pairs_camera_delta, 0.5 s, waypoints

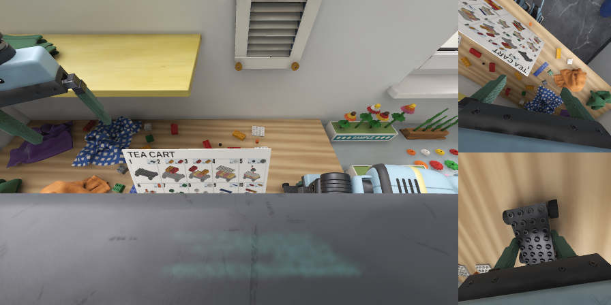R 284 164 603, 0 34 94, 1 94 -34, 63. L -303 -49 292, 1 54 84, -92 34 -21, 110. Base. Head 0 57. Camera 620, 0 -54 -84

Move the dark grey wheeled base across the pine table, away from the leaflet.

R: position x=+0 y=+0 z=+0 rotation rx=-0.1 ry=+0.0 rz=+0.0 grip=+32 | L: position x=+0 y=+0 z=+0 | base forward=+0 left=+0 turn_left=+0.0 | head pan=+0.1 tilt=-0.1
